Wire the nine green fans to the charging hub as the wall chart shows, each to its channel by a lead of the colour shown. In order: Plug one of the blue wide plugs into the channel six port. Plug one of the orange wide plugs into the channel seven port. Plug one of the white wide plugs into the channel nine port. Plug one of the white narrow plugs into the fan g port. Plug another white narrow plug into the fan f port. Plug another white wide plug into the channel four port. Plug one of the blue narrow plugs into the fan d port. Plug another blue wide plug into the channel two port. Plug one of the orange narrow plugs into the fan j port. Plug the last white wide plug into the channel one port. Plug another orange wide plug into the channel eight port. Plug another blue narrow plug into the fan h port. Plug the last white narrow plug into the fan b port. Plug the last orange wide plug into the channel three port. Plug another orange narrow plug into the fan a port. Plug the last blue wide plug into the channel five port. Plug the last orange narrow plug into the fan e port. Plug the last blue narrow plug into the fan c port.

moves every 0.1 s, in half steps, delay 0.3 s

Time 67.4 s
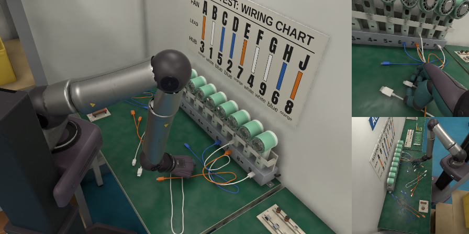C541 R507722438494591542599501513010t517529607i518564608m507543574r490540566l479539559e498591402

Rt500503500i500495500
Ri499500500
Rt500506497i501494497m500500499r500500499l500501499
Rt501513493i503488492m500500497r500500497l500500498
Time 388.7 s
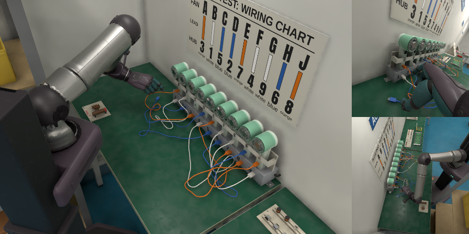C541 R477699535544586527585470456044t516507621i515588624m507543574r490540566l479539560e460602479

R502566512509488525500t501510497i502490498
R503546503507492516500t500505499i500495500
R503524499t500501500i501495500
R501508498t500499500
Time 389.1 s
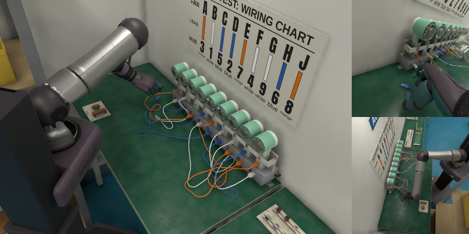C541 R474708543520591538593495465023t517521607i516573608m507543574r490540566l479539560e467603475

Ri500498500
Rt501503500
Rt500503499i500497499m500500499l500501499
Rt500503500i500500501m499500500l500501500
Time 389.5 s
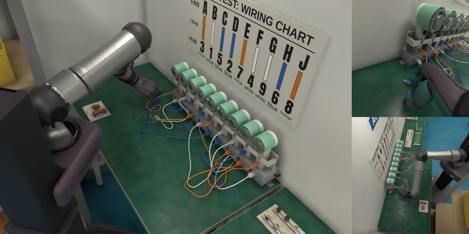C541 R474713543514591540594500467017t517523606i517567607m507543574r490540566l479539560e469606473

Rt500503499i501496499m500500499l500500499
R505504498t500501500i500501500m500500501l500500501e508512497
R519516497e510518496
R528530494
R531540493499500502500
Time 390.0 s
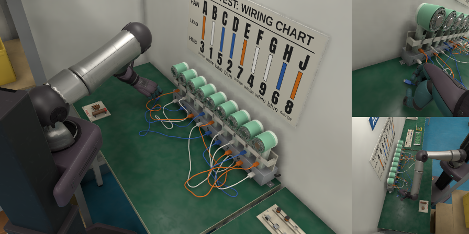C541 R474713543514590540594500467013t517527606i518566608m506543574r490540566l479539559e469606473

R526540493
R517536496
R508526497
R501516498
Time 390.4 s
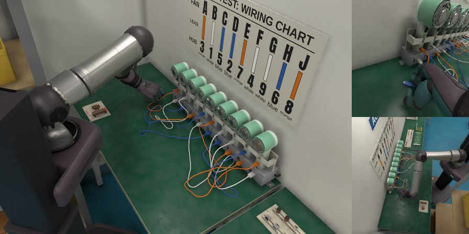C541 R478717543514591540594500467013t517527606i518567607m506543575r490540566l478539560e471610473

hold
R499502497
Rt500499501
Rt500504501i500496501
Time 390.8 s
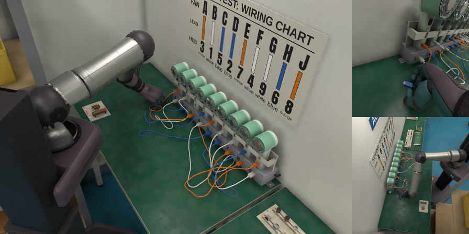C541 R480722543514591540594500467013t517527606i518567607m506543575r490540566l478539560e472613473

hold
R499502497i500495500
Rt500503500i501495500
Ri501495500
Rt500498500i501495500
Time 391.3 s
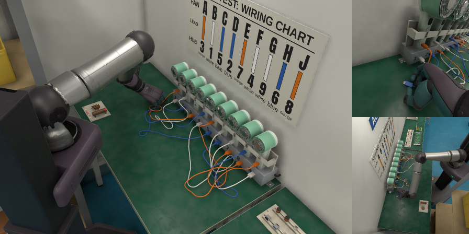C541 R480722542514591540594500467009t518530607i518564608m506543575r490540566l478539560e471613473

Rt499496500i500495500
Ri500495500
Ri500495500
Ri501495500
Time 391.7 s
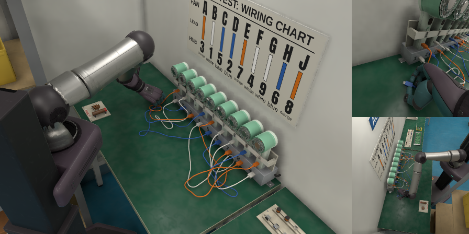C541 R480722542514591540594500467005t518531606i519558608m506543575r490540566l478539560e471613473

Rt500503499i500497498m500500499l500500499
Rt501511497i502492495m500500497r500501498l501500498
Rt502517493i503487490r500500497l501500497
Rt502518491i504484489m500500497
